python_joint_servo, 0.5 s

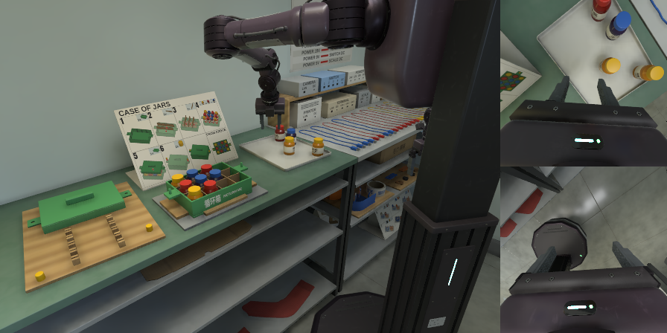R joints -32 -3 6 117 -8 -85 1, 286 -245 804, 0 0 -100, 0 -100 0, 110. L joints 80 63 -100 99 -53 -14 -72, 534 291 944, 33 -8 -94, -25 -97 0, 55. Torso joints 829. Base. Camera -658 542 1349, 89 -12 -43, -15 -99 -4
right.servo_j([-0.556, -0.053, 0.110, 2.041, -0.132, -1.482, 0.010])
right.gripper.move(0.110)
left.servo_j([1.402, 1.092, -1.745, 1.735, -0.928, -0.250, -1.261])
left.gripper.move(0.055)
torso.move(0.829)
base.move(0.000, 0.000, 0.000)

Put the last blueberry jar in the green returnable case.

right.servo_j([-0.558, -0.054, 0.110, 2.043, -0.132, -1.482, 0.010])
left.servo_j([1.366, 0.685, -1.717, 1.342, -0.934, -0.225, -1.226])
